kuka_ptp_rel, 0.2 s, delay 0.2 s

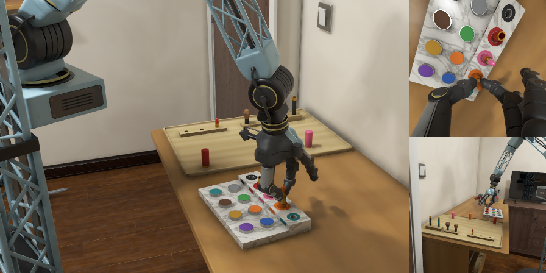R joints 69 45 11 112 5 19 -73, 409 -513 77, 17 2 -98, 98 13 17, 4, tips 0 -13 174, 30 99 175, 0 14 177, -30 95 176. Torso joints 610. Camera -374 -1220 690, 56 72 -41, 78 -63 -4

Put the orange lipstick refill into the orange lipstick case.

PTP_REL {A1 0.07, A2 -0.04, A3 0.02, A4 -0.07, A5 -0.01, A6 0.11, A7 -0.03}
GRIP(0.0)
SET_thumb({thumb_x 0.0, thumb_y -3.7, thumb_z 3.1})
SET_middle({middle_x 0.0, middle_y 5.1, middle_z 5.6})
